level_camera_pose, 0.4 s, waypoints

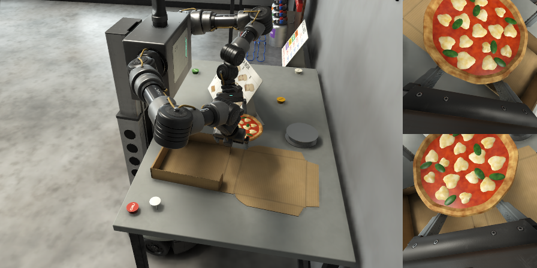R 123 867 1031, 16 87 47, 95 1 -32, 110. L 133 867 1197, 10 87 -49, -98 0 -20, 110. Base. Camera 1022, 0 62 78, 100 0 0
R531717508516587547595501468110 L533717549510587451402500480110 B500500500

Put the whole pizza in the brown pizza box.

R530717508516586548595501468110 B500500499
